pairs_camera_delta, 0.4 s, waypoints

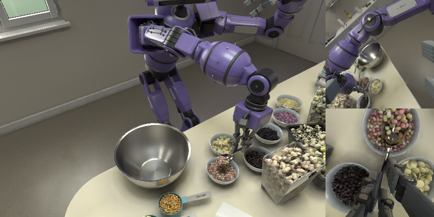R 278 129 820, -5 83 55, -63 -45 63, 9. L 386 -408 944, -78 62 -10, -28 -20 94, 128. Camera 721, -6 -78 -62

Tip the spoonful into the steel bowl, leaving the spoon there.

R: position x=-10 y=-12 z=-10 grip=-9 | L: position x=+0 y=+0 z=+0
